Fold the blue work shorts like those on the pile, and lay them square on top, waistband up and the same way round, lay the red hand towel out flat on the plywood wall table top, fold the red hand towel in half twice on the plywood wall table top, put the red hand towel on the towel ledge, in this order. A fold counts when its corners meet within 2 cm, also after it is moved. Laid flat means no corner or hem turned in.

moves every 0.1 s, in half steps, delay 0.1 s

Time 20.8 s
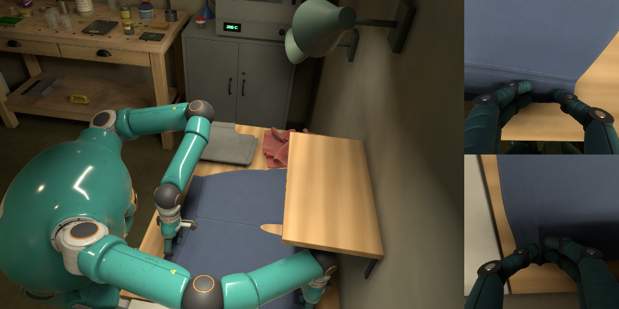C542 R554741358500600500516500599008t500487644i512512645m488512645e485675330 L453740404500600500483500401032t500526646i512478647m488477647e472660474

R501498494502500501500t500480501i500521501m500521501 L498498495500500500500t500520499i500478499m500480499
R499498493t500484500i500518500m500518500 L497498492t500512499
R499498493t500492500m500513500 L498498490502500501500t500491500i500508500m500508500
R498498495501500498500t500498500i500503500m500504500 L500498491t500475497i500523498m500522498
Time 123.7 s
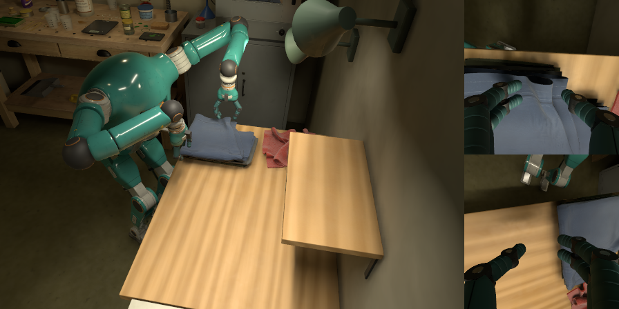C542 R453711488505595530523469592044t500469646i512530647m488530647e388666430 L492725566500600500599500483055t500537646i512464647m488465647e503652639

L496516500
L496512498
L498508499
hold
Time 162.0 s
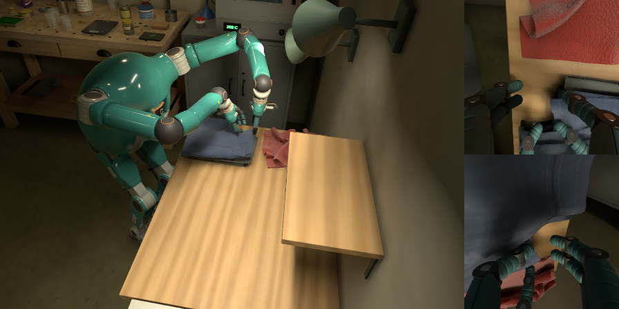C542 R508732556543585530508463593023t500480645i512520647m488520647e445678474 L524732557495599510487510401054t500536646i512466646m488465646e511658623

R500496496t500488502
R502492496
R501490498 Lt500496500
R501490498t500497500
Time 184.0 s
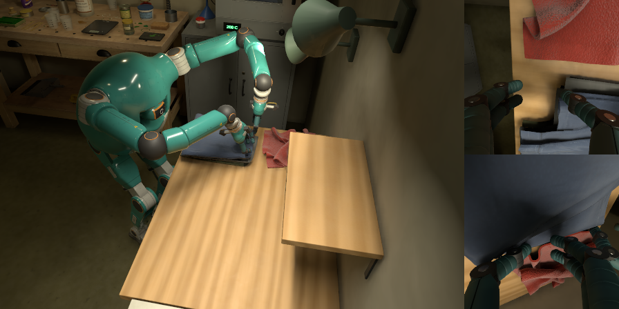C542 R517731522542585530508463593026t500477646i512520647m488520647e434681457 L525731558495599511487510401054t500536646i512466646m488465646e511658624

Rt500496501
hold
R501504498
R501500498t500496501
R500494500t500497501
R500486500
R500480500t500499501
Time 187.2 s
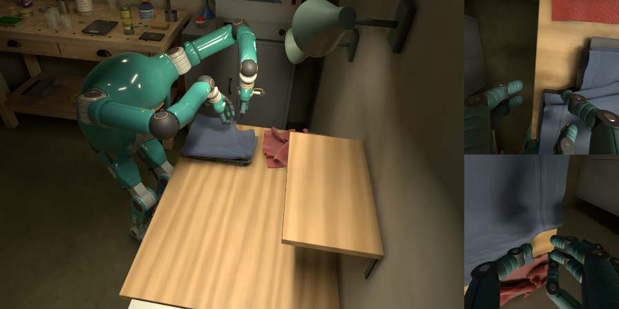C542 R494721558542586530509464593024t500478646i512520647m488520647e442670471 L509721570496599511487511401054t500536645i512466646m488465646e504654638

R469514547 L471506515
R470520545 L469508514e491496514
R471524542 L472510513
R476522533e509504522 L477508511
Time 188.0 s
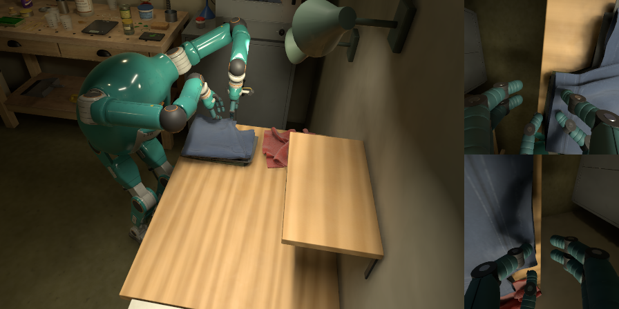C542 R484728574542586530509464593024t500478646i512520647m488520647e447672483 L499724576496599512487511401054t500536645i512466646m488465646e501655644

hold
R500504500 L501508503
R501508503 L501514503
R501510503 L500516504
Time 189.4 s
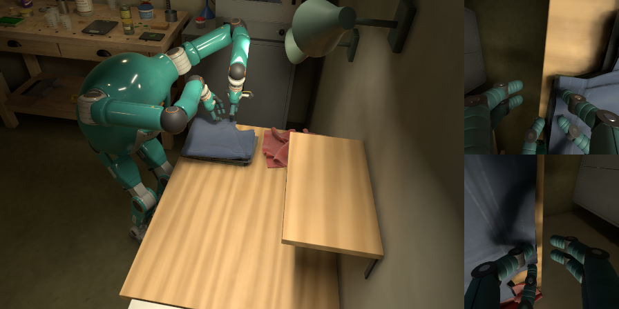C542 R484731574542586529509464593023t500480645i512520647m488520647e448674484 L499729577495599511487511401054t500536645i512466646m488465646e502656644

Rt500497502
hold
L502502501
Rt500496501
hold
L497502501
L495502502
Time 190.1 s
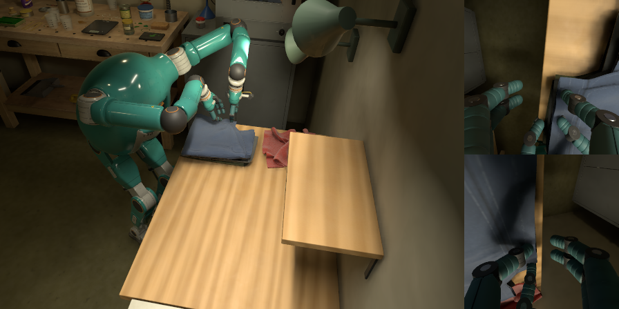C542 R484730575542586529509464593023t500480645i512520647m488520647e448674484 L499730577495599511487511401054t500536645i512466646m488465646e502656644

L492502503
L490502502t500501500
Rt500496502 L490502502
L493502501
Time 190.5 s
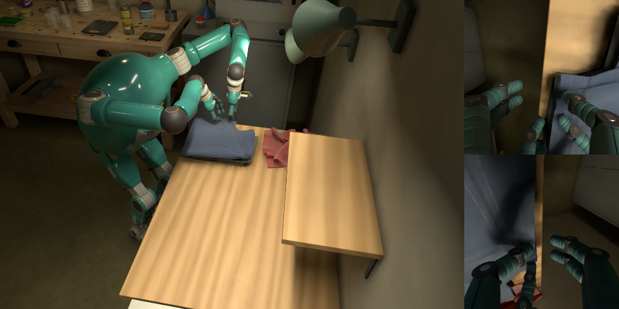C542 R484730575542586529509464593023t500480645i512520647m488520647e448674484 L497730577496599511487511401054t500536645i512466646m488465646e501656645

hold
Rt500495501
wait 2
L502500501
L507500499
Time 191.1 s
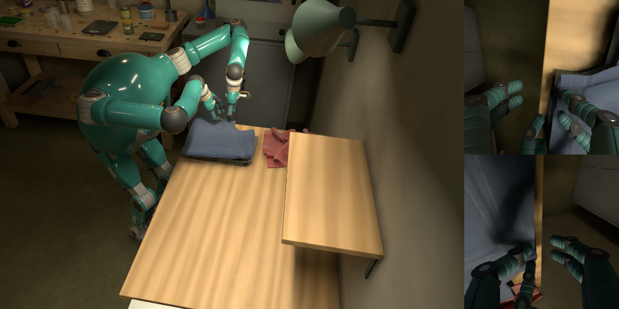C542 R484730575542586529509464593024t500479645i512520647m488520647e448674484 L496730577495599511487511401054t500536645i512466646m488465646e501656645

L510500498
L510500498
L509500500
L509502500
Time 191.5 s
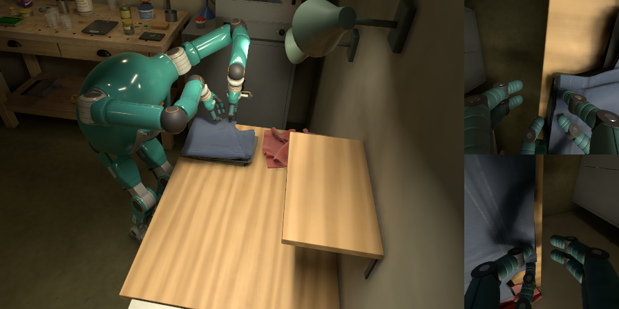C542 R484730575542586530509464593024t500479645i512520647m488520647e448674484 L498730577495599511487511401054t500536645i512466646m488465646e502656644

L510500498
L510500498t500500501
Rt500495502
hold
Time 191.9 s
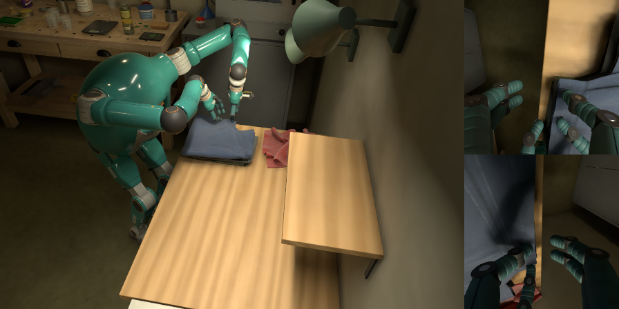C542 R484730575542586530509464593024t500479645i512520647m488520647e448674484 L500730577495599511487511401054t500536646i512466646m488465646e502657644

Lt500499500
hold
L502500501
L502496501
L502490501t500500499
L502484501
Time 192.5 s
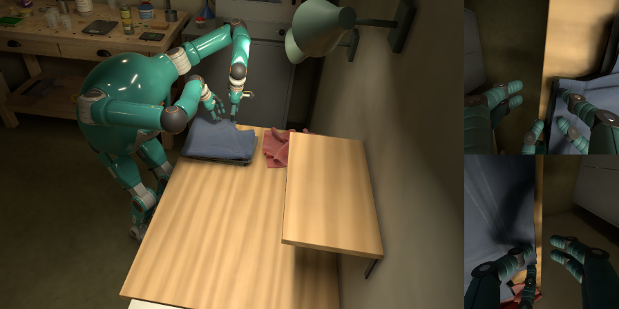C542 R484730575542586530509464593024t500479645i512520647m488520647e448674484 L500729577495599511487511401054t500536646i512466646m488465646e502656644

L503478499
L504476497
L503476499
L502486501
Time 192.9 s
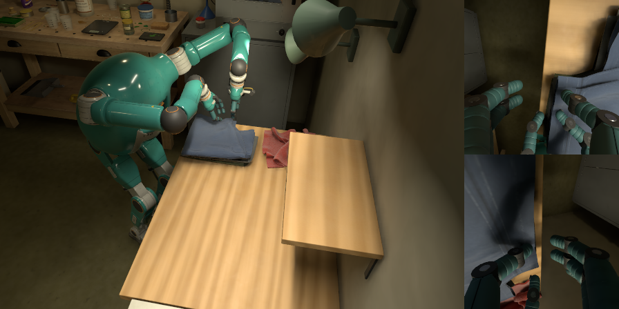C542 R484730575542586530509464593024t500479645i512520647m488520647e448674484 L500724577495599512487511401054t500536645i512466646m488465646e501656645

hold
hold
R500502500
R500494500
R500486500
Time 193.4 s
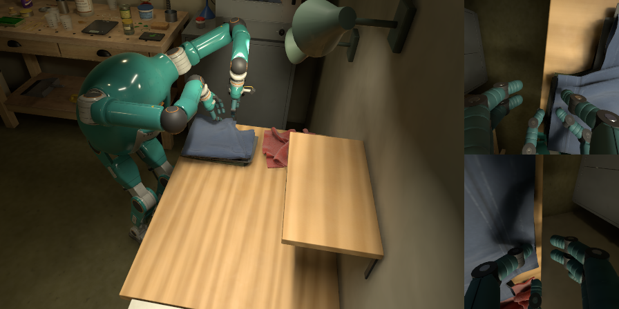C542 R484730575542586530509464593024t500478646i512520647m488520647e448673484 L500723577495599512487511401054t500536645i512466646m488465646e501655645

R499480497t500497501
R498476499t500501500 L500498500
R497474501t500503499
R497484501t500504499
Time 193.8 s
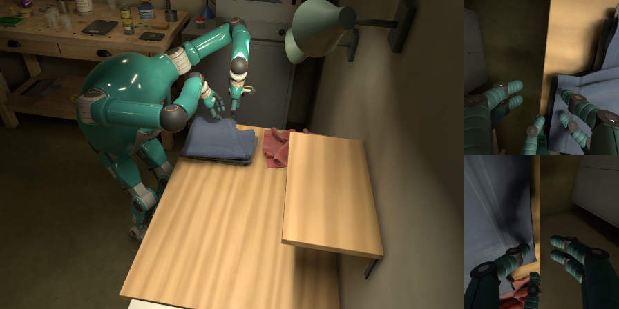C542 R483726575542586530509464593028t500475647i512520647m488520647e447671484 L500723577495599512487511401054t500536645i512466646m488465646e501655645

Rt500503499
R500500500
hold
R497500501
R488500503500500504500
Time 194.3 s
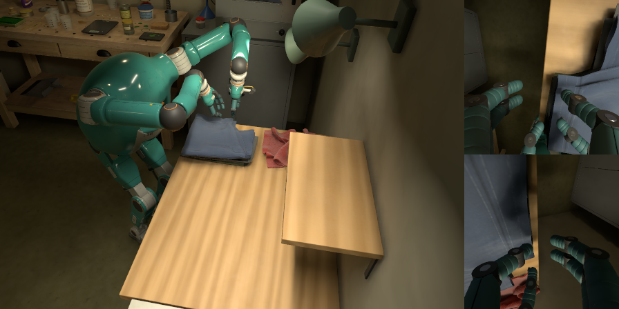C542 R483724575542586530509464593024t500479646i512520647m488520647e447670484 L500723577495599512487511401054t500536645i512466646m488465646e501655645

R474500503502498510500
R463498504502496514500
R457498506503496517500
R455500507504498520500e499500497
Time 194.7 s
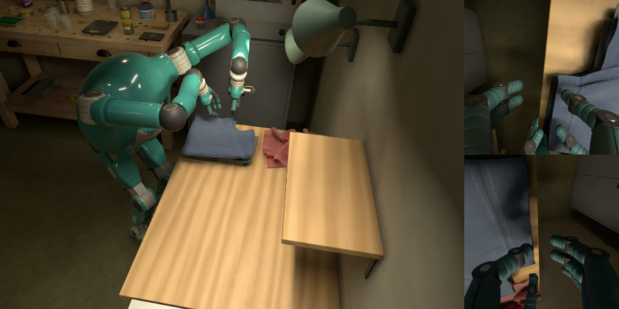C542 R478724575536588531510463593024t500479646i512520647m488520647e447670483 L500723577495599512487511401054t500536645i512466646m488465646e501655645

R452500508504498520500e499500497
R452498508503496517500e500502500
R455500507503496517500e501506503
R462500506503496517500
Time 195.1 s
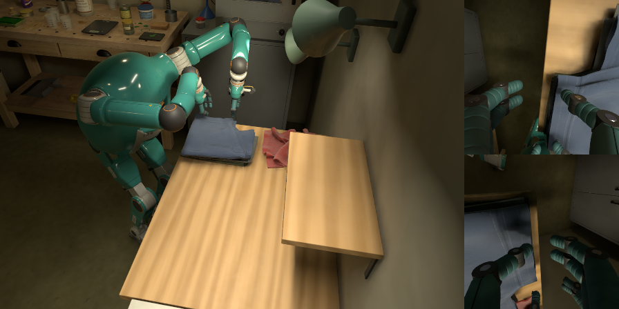C542 R466724577521591534513462592024t500479646i512520647m488520647e447671483 L500723577495599512487511401054t500536645i512466646m488465646e501655645

R469500505502496514500
R483500503
R495500502
hold
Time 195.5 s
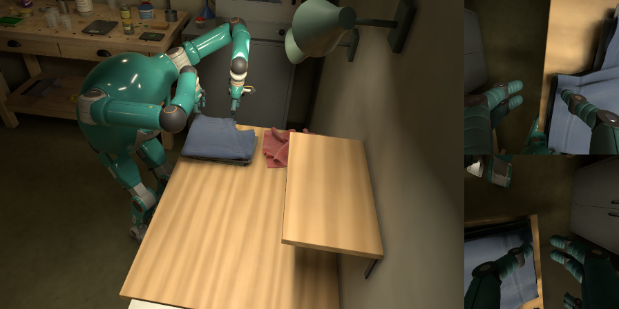C542 R460724578513592536514462592024t500479646i512520647m488520647e447672483 L500723577495599512487511401054t500536645i512466646m488465646e501655645

hold
R497506501
R493512501
R496514500
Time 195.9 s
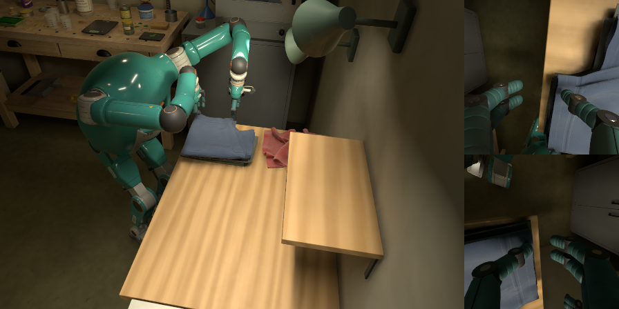C542 R459725578513592536514463592024t500479646i512520647m488520647e447672483 L500723577495599512487511401054t500536645i512466646m488465646e501655645

R498514499
R503512499
R505510498
R507508499
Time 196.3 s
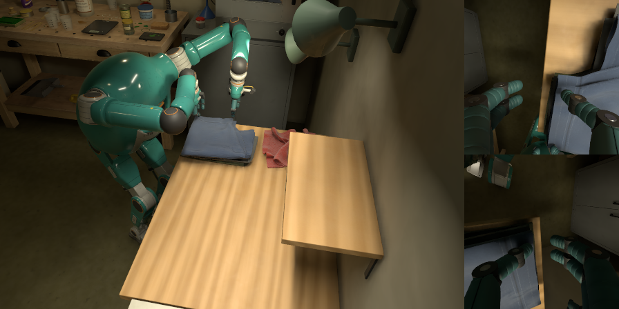C542 R460728578513592536514462592024t500479646i512520647m488520647e447674483 L500723577495599512487511401054t500536645i512466646m488465646e501655645

R509508500
R510506498
R510504498
R508504497
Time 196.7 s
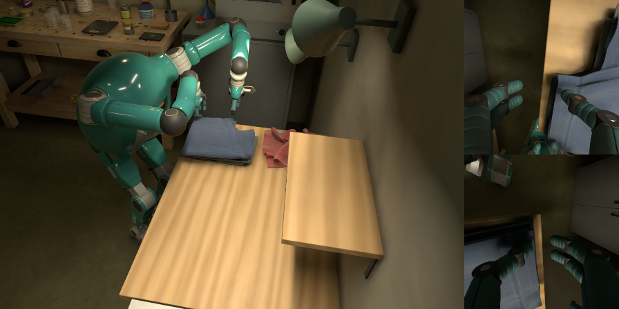C542 R462729578513592536514462592024t500479646i512520647m488520647e448675482 L500723577495599512487511401054t500536645i512466646m488465646e501655645

R507504499
hold
hold
hold
R500488500 L500502500
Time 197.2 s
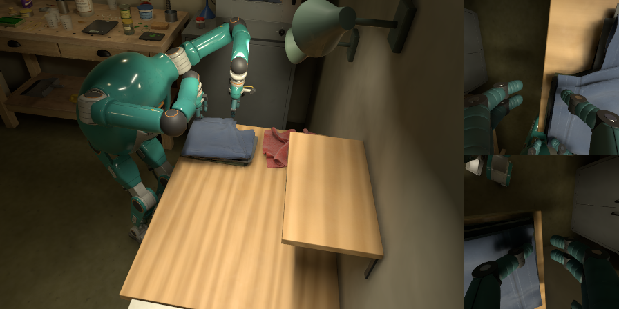C542 R462729578513592536514462592024t500479646i512520647m488520647e448676482 L500723577495599512487511401054t500536645i512466646m488465646e501655645

R503478499 L500504500
R510480498499502497500 L498504499
R514486498499502493500 L498506499
R521492497498502490500 L498506499
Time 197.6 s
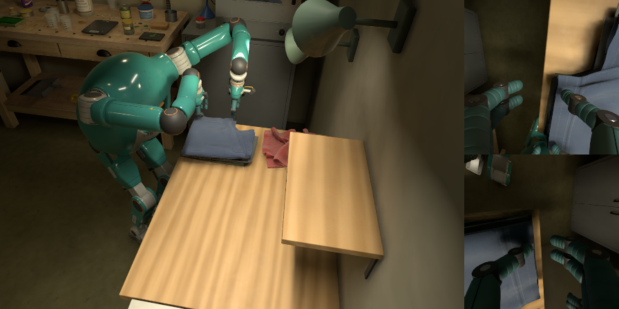C542 R463726577514592535514463592024t500479646i512520647m488520647e447674482 L500723577495599512487511401054t500536645i512466646m488465646e501655645

R529496496497502488500 L498506499
R531498495498502486500 L497506501
R533500496500502487500 L497506501
R536506495499502493500 L498506499
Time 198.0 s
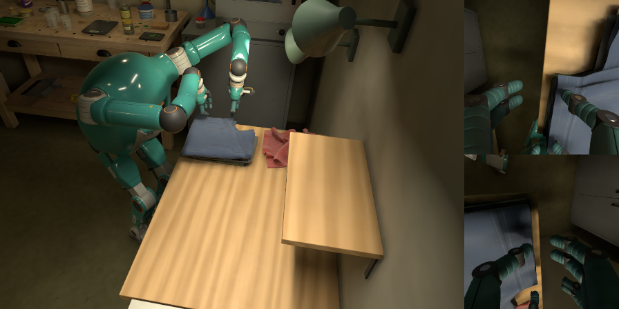C542 R470725577524591534512463592024t500479646i512520647m488520647e447672483 L500725577495599512487511401054t500536645i512466646m488465646e501655645

R538512494 L498506499
R531516495 L497506501
R521520497
R511524501e501508498 L500504500
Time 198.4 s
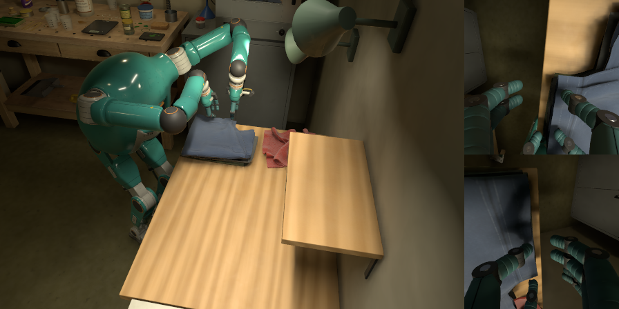C542 R478728575526591533512463592024t500479646i512520647m488520647e448675483 L499726577495599512487511401054t500536645i512466646m488465646e501656644

R502522501 L500504500e499496497
R500512500
hold
hold
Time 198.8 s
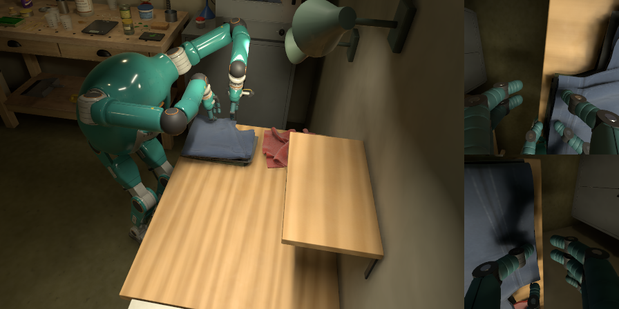C542 R478730575526591533512463592022t500481645i512520647m488520647e448675483 L499727577495599512487511401054t500536645i512466646m488465646e501655644

Rt500497501
L500502500
Rt500496501 L500506500
L500512500
Rt500495501 L500516500
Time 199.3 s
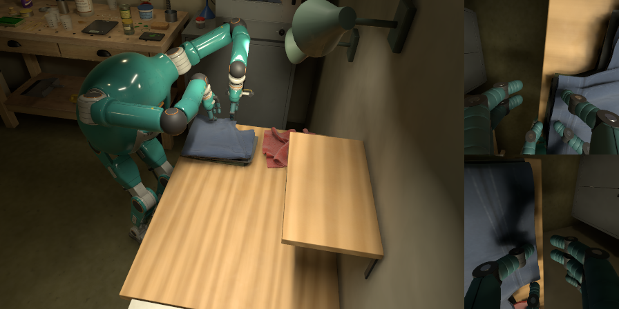C542 R479731575526591533512463592022t500481645i512520647m488520647e448675483 L499728577495599512487511401054t500536645i512466646m488465646e502656644

L502516501
Rt500495502 L502510501
L500504500
Rt500495502
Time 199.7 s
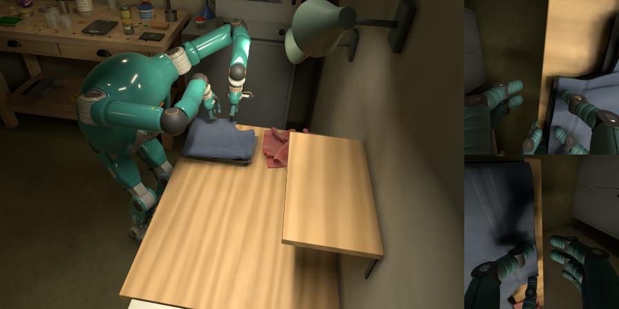C542 R479730575526591533512463592023t500480645i512520647m488520647e448675483 L499730577495599511487511401054t500536645i512466646m488465646e502656644

Lt500500501
hold
Rt500494502 L497502501
L493502501
L492502503
L492502503t500501500
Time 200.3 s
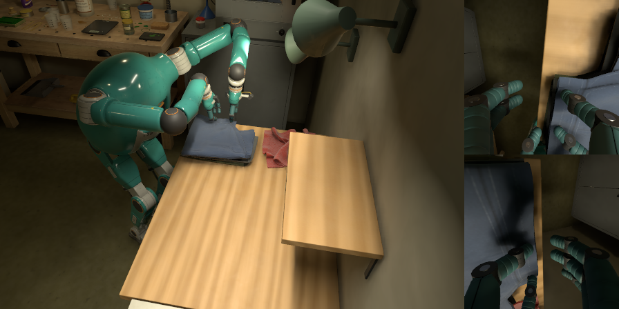C542 R479730576526591533512463592023t500480645i512520647m488520647e448675483 L498730577496599511487511401053t500536646i512466646m488465646e502656644

Rt500494502 L490502502
L490502502
Rt500493502 L490502502
L490500502
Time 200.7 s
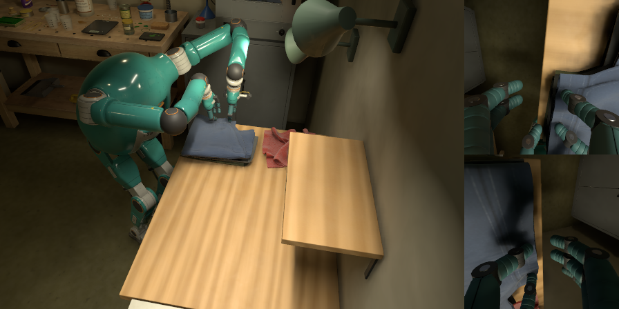C542 R479730576526591533512463592023t500480645i512520647m488520647e448675483 L496730577496599511487511401054t500536646i512466646m488465646e502656644

L491500500
L491502500
Rt500493503
hold
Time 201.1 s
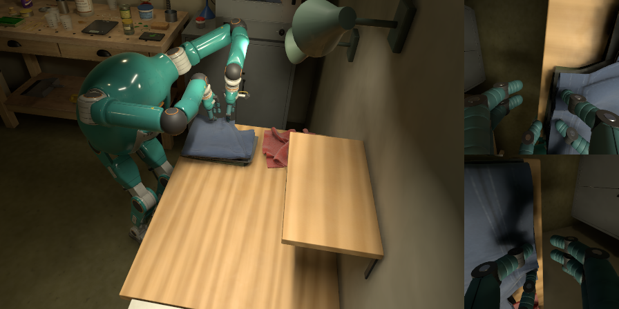C542 R479730576526591533512463592023t500479645i512520647m488520647e448675483 L495730577496599511487511401054t500536646i512466646m488465646e502656644

hold
Rt500493502
hold
L504502500
L509502500
L512500499
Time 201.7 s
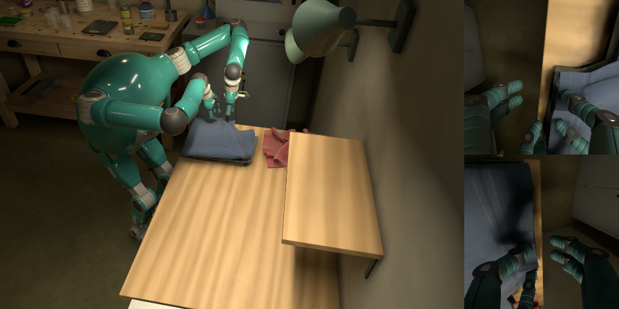C542 R478730576526591533512463592024t500479646i512520647m488520647e448675483 L495730577495599511487511401054t500536646i512466646m488465646e502656644

Rt500493501 L512500497
L512502497
L512502499
L512500499
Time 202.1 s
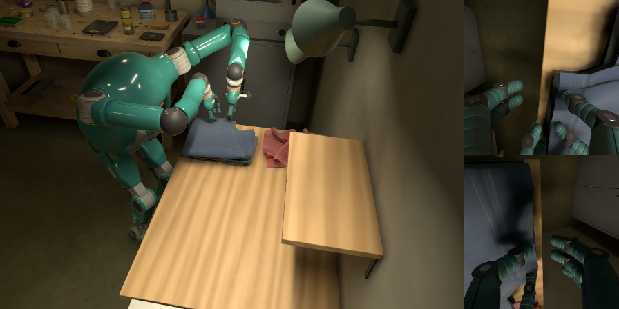C542 R479730576526591533512463592024t500479645i512520647m488520647e448675483 L497730577495599511487511401054t500536646i512466646m488465646e502656644

L512500499
Rt500493502 L512502497
L511502496
hold
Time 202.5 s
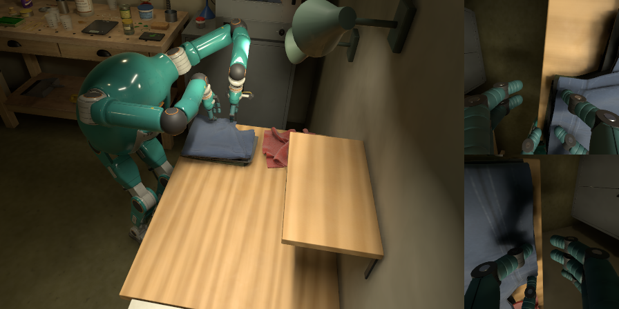C542 R479730576526591533512463592024t500479645i512520647m488520647e448675483 L499730577495599511487511401054t500536646i512466646m488465646e502656644

L502500501
hold
hold
L502496501
L503490499
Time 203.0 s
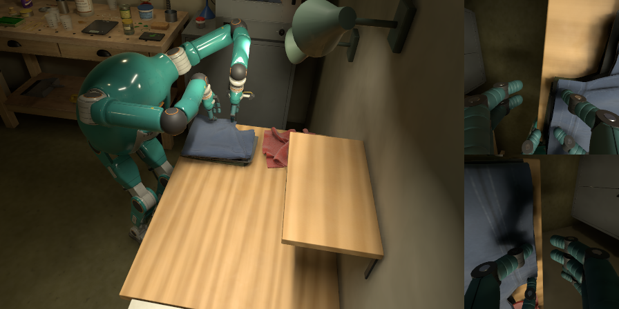C542 R479730576526591533512463592024t500479645i512520647m488520647e448675483 L500730576495599511487511401054t500536646i512466646m488465646e502656644

R498500499t500492502 L503484499
R499492497 L503480499
R498482495 L503476499
R498472490t500496501 L501474498
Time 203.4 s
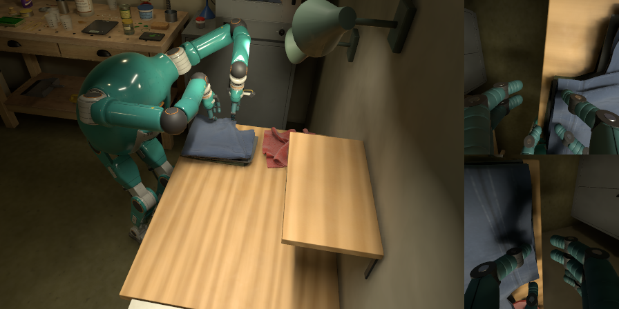C542 R478729575526591533512463592028t500474647i512520647m488520647e448674483 L500726576495599511487511401054t500536646i512466646m488465646e501655644

R499464484t500500501 L500482500
R500462482t500505499 L500492500
R501476489t500507498
hold
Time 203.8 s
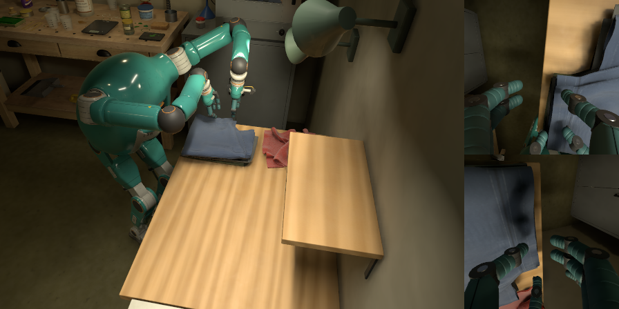C542 R478722572526591533512463592030t500473647i512520647m488520647e446671480 L500723576495599511487511401054t500536646i512466646m488465646e501655644

R500500500
hold
L502502501
L508510502
L515520501
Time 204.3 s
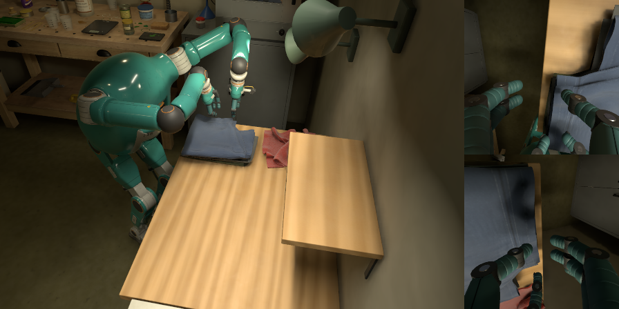C542 R478721572526591533512463592024t500479645i512520647m488520647e446670480 L501723576495599512487511401054t500536646i512466646m488465646e501655644

L515524501
L513524502
L506520501e502498496
R500500500 L502518501
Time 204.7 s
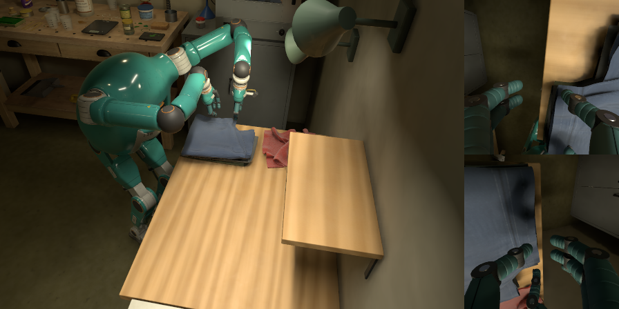C542 R478721572526591533512463592024t500479645i512520647m488520647e446670480 L504728577495599512487511401054t500536646i512466646m488465646e502656644

hold
hold
hold
hold
hold
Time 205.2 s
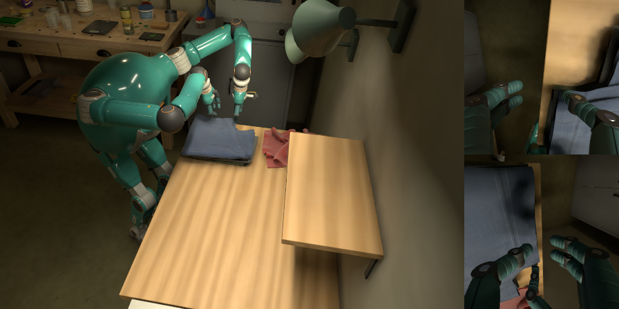C542 R478721572526591533512463592024t500479645i512520647m488520647e446670480 L504730577495599512487511401054t500536646i512466646m488465646e502656644

L498500499
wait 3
L500502500
L500506500
L500506500
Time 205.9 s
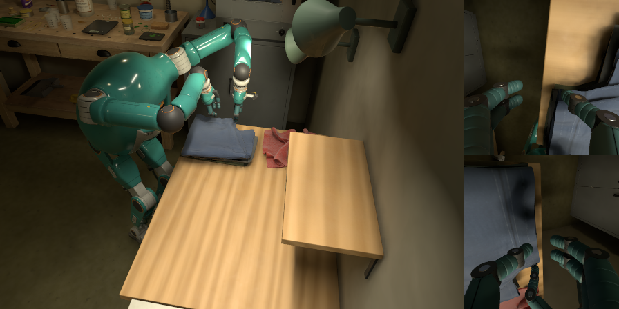C542 R478721572526591533512463592024t500479645i512520647m488520647e446670480 L504730576495599511487511401054t500536646i512466646m488465646e502656643

L500504500
hold
L500502500
hold
hold
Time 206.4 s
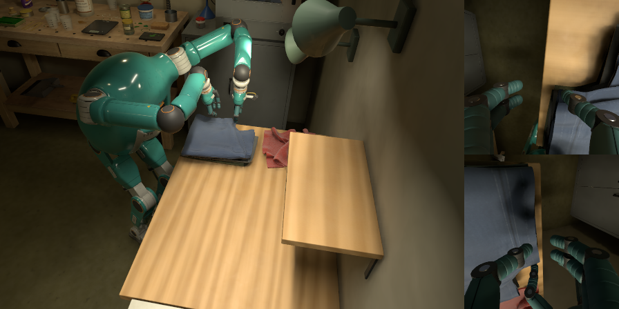C542 R478721572526591533512463592024t500479645i512520647m488520647e446670480 L504731576495599511487511401054t500536646i512466646m488465646e502656643

L497500501
L495500502
L493500501
L493500501t500499500
L493500501
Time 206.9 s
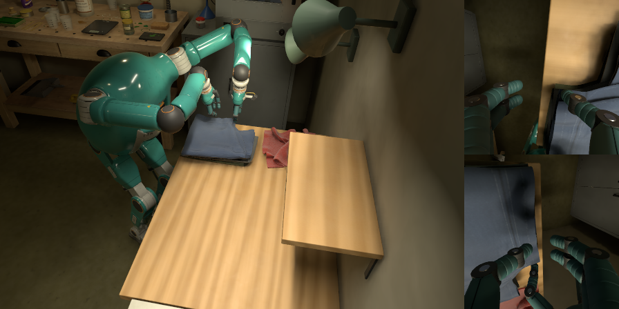C542 R478721572526591533512463592024t500479645i512520647m488520647e446670480 L502731577495599511487511401054t500536646i512466646m488465646e502656644

L493500501
L493500501
L493500501
hold
